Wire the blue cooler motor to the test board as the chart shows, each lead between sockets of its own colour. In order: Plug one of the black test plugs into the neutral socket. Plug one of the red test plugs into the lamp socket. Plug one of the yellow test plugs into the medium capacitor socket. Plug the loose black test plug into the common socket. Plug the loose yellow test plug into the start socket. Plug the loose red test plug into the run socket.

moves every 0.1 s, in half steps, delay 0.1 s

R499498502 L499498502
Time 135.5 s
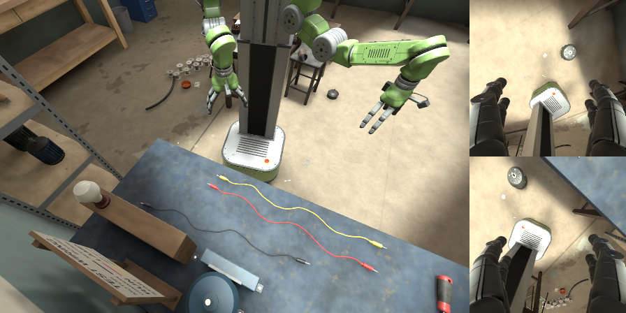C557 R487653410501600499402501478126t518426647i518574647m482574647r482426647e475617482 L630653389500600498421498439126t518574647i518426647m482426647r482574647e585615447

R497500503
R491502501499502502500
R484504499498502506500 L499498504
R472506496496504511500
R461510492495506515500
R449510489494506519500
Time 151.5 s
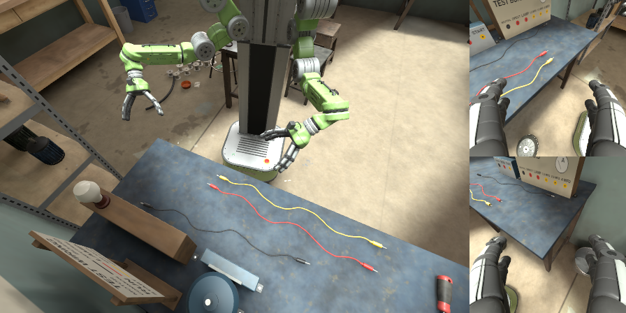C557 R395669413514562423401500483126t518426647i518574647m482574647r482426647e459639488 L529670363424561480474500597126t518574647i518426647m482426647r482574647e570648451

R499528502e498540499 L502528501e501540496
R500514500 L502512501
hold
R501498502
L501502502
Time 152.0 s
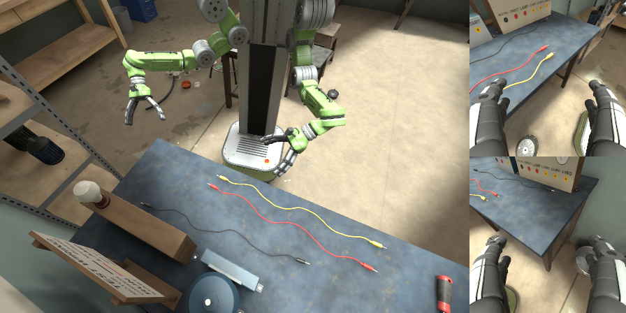C557 R395674413514562423401500483126t518426647i518574647m482574647r482426647e459644488 L529675363424561480474500597126t518574647i518426647m482426647r482574647e570653451

hold
hold
B506498493
B519494478
B533489461
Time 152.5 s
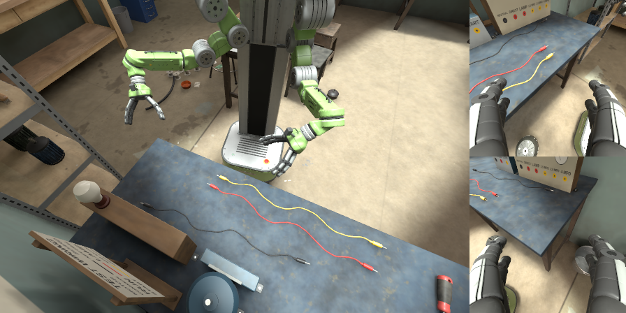C557 R392673415511561422401500485126t518426647i518574647m482574647r482426647e457644487 L525674361423561481476500597126t518574647i518426647m482426647r482574647e567653447

B542486450
B544485448
B539487455
B527491468
B512496485
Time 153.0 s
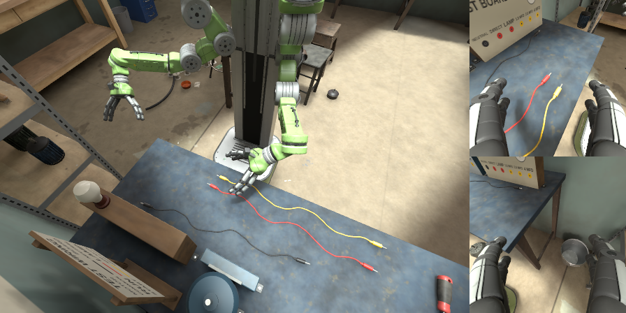C557 R365675419499562422400501502126t518426647i518574647m482574647r482426647e443644481 L486676344422562495493499600126t518574647i518426647m482426647r482574647e546653424

hold
hold
hold
hold
hold
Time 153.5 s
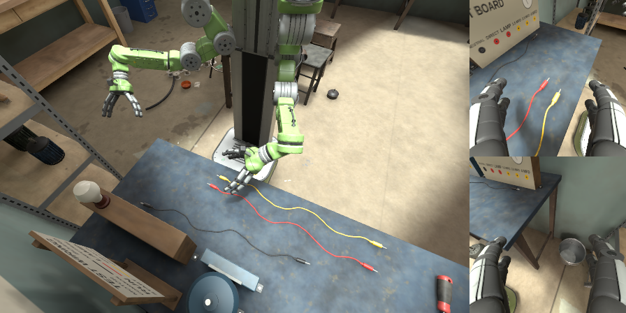C557 R367674421498562421400500502126t518426647i518574647m482574647r482426647e443644481 L488675345421561495493500600126t518574647i518426647m482426647r482574647e545653423

hold
hold
hold
hold
R502498501
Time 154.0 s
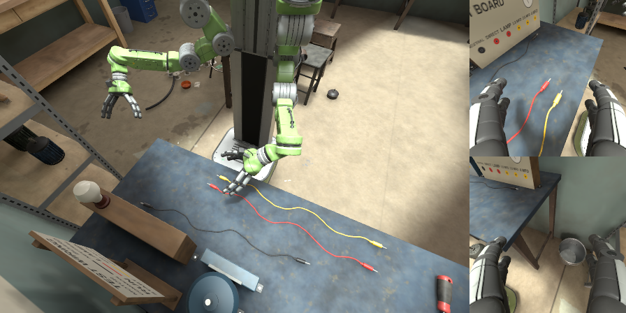C557 R366674420498562421400500502126t518426647i518574647m482574647r482426647e443644481 L488675345421561495493500600126t518574647i518426647m482426647r482574647e545653423

L498500506t500494500i500506500m500506500r500494500
L492500519t500489500i500511500m500511500r500489500
L476498516t500489500i500512500m500512500r500488500
L453498498t500491500i500511500m500511500r500489500
L429498485499498502500t500493500i500511500m500511500r500489500
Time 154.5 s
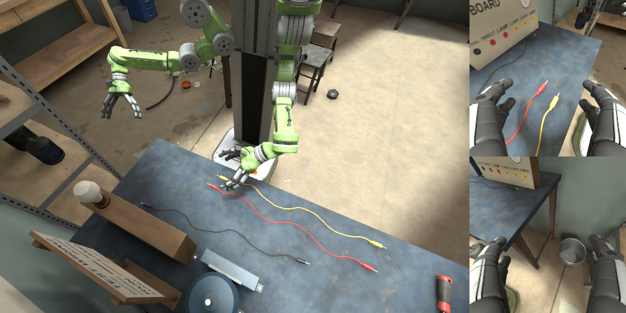C557 R366674420498562421400500502126t518426647i518574647m482574647r482426647e443644481 L482675347421561495493500600107t518562647i518439647m482439647r482561647e544653424

L416496487500496506500t500494500i500511500m500511500r500489500
L409500491499492510500t500495500i500511500m500511500r500489500
L405510490498490512500t500494500i500511500m500511500r500489500
L408522487496488513500t500493500i500511500m500511500r500489500
L412528479496488513500t500492500i500511500m500511500r500489500
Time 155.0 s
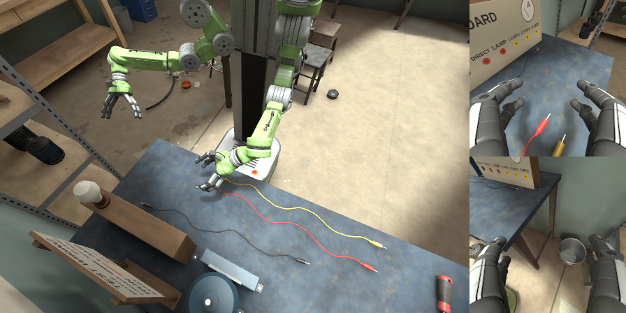C557 R366674420498562421400500502126t518426647i518574647m482574647r482426647e443644481 L456678342417554488486500599078t518551647i518457647m482457647r482543647e539655420

L419526465496490511500t500491500i500512500m500512500r500488500
L425518446498492508500t500491500i500512500m500512500r500488500
L430512435498494506500t500491500i500512500m500512500r500488500
L437508433498496506500t500491500i500505500m500505500r500495500
L445504441499496504500t500488500i500506500m500506500r500494500
